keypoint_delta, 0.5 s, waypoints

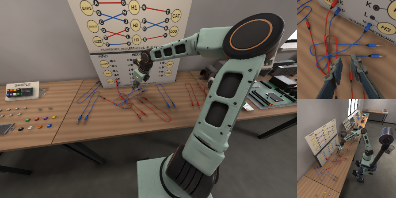R -94 467 551, -36 90 24, 57 1 82, 26. Base. Head -7 47. Camera 592, 0 73 68, 100 0 0

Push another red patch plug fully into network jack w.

R644505520515500421453500437 B500500500 E500500
